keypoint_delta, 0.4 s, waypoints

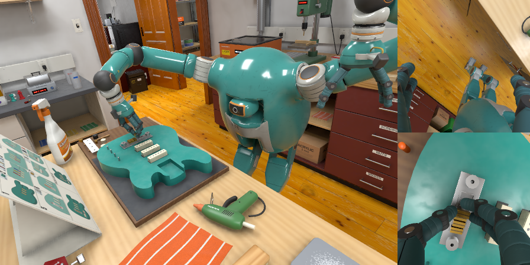R -299 436 853, 21 97 15, 86 -11 -50, 9, tips 0 -17 146, 12 4 146, -12 14 147. L 361 263 571, 0 100 0, -99 0 13, 126, tips 0 75 145, 12 -74 147, -12 -74 147. Base. Camera 1397, -5 48 88, 99 11 0

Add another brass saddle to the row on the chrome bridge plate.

R500502501509499493493501503t500503499i500500500m500494498 L500500500 B500500500
